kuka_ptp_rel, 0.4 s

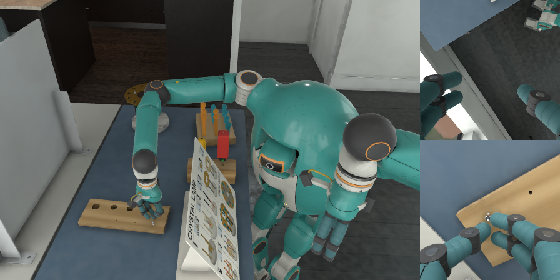R joints 93 55 -82 92 91 -78 128, 517 -172 66, 0 0 -100, 32 -95 0, 0, tips 0 -7 145, 12 8 146, -12 8 147. L joints 127 92 -76 97 -63 115 -125, 399 356 413, 1 0 -100, -96 -28 -1, 60, tips 0 39 145, 12 -38 146, -12 -38 146. Torso joints 456. Base. Camera 829 515 933, -50 -62 -60, -79 62 2

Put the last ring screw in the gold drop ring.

R: PTP_REL {A1 -1.47, A2 -1.90, A3 -0.58, A4 -0.74, A5 -1.69, A6 1.43, A7 1.02}
L: GRIP(60.4)
